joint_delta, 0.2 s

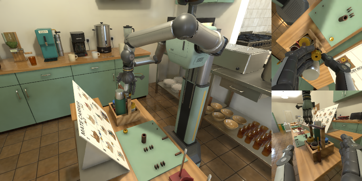R joints -21 36 13 111 -53 28 115, 449 -199 188, 50 87 -3, 87 -50 -1, 126, tips 0 -75 145, 23 74 147, 0 74 147, -23 74 147. L joints 112 18 -117 93 -69 20 32, 553 87 234, 0 0 -100, 67 74 0, 24, tips 0 20 144, 23 -15 146, 0 -21 146, -23 -15 146. Torso joints 772. Base. Camera 851 810 682, -38 -79 -48, -90 43 0

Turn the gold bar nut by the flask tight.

R499500500500500501499500 L527486458504540524271484t500479491i500508497m500515495r500508497 B500500500
